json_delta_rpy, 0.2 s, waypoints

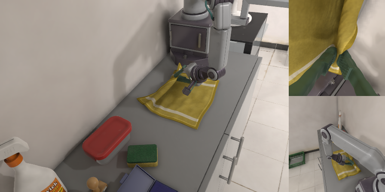R 248 37 866, -30 -81 -51, 2 -54 84, 3. Camera 959 387 1434, -61 -47 -64, -53 84 -11

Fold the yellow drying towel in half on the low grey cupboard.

{"arm": {"position": {"x": -8.1, "y": 37.1, "z": -0.8}, "rotation": {"roll": 1.4, "pitch": 0.7, "yaw": -0.5}, "grip": 0.00}}
